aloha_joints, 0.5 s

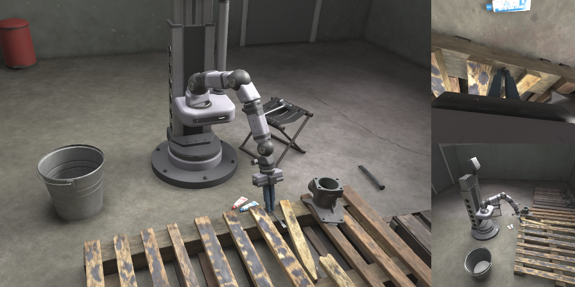R joints -21 61 87 -18 14 -150, 583 179 114, 32 4 -95, -13 99 0, 10. Torso joints 185. Camera 1722 -492 1221, -81 29 -52, 31 95 4
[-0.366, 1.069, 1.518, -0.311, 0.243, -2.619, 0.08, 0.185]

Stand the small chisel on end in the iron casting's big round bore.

[-0.390, 0.926, 1.574, -0.317, 0.304, -2.437, 0.00, 0.185]
